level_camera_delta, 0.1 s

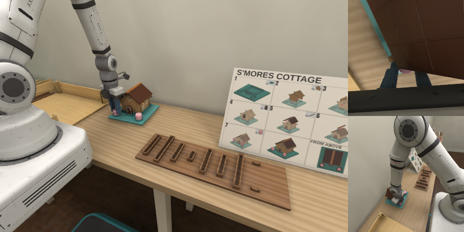R -286 405 727, -1 100 -1, 82 0 -57, 28. Camera 448, -1 52 85, 100 1 0

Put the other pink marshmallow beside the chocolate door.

R500500500500500500511
